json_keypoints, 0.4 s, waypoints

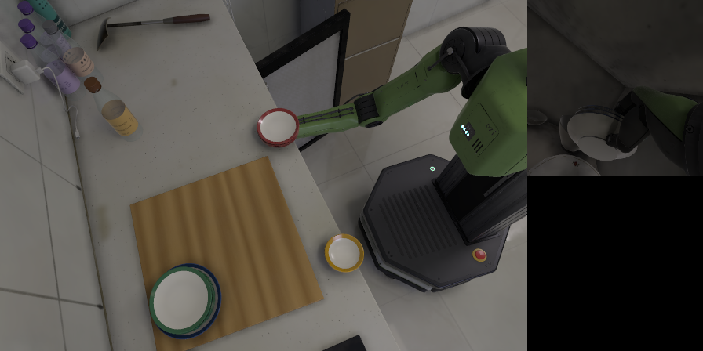R 714 -327 207, 72 -10 -68, 67 -10 73, 14, tips 14 26 124, 24 55 125, 7 54 126, -11 43 56. Base. Camera 604 293 1254, -1 -43 -90, -96 27 -11
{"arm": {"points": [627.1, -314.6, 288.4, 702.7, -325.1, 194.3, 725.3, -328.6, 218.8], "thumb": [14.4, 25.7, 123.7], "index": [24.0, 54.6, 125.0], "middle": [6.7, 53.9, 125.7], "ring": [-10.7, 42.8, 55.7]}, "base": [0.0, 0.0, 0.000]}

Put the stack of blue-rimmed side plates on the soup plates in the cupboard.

{"arm": {"points": [641.7, -325.0, 253.1, 718.8, -337.6, 161.4, 732.9, -340.1, 175.9], "thumb": [18.0, 50.7, 115.7], "index": [21.8, 47.5, 122.1], "middle": [4.9, 42.6, 119.7], "ring": [-10.8, 42.8, 55.6]}}
